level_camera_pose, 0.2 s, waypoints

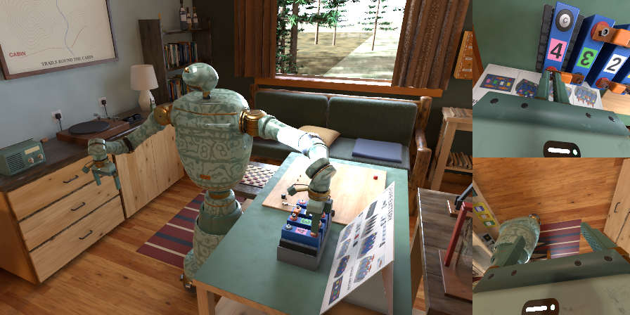R -648 753 1365, 3 100 9, -93 -1 36, 110. L 250 652 862, 0 100 0, 44 0 90, 9. Base. Camera 802, -1 41 91, 100 2 0
R338688591503600509407499536110 L562663466500600500544500590009 B500500500

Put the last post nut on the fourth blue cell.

L562664465500600500544500590000
